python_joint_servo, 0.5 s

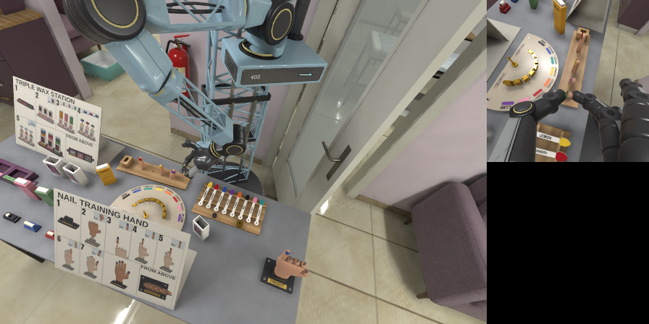R joints 68 78 28 139 57 -81 100, 230 -318 137, -31 -56 -76, -92 39 8, 9, tips 0 -16 175, 30 101 174, 0 16 177, -30 98 175. Torso joints 799. Base. Camera 819 -395 884, -57 33 -76, 33 93 15
arm.servo_j([1.180, 1.359, 0.481, 2.424, 0.999, -1.413, 1.740])
arm.gripper.move(0.009)
arm.move_thumb(0.000, -0.016, 0.175)
arm.move_index(0.030, 0.101, 0.174)
arm.move_middle(0.000, 0.016, 0.177)
arm.move_ring(-0.030, 0.098, 0.175)
torso.move(0.799)
base.move(0.000, 0.000, 0.000)

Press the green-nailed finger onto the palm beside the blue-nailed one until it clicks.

arm.servo_j([1.064, 1.273, 0.698, 2.407, 1.299, -1.451, 1.696])
arm.gripper.move(0.000)
arm.move_thumb(0.000, 0.004, 0.166)
arm.move_index(0.030, 0.100, 0.174)
arm.move_middle(0.000, -0.015, 0.161)
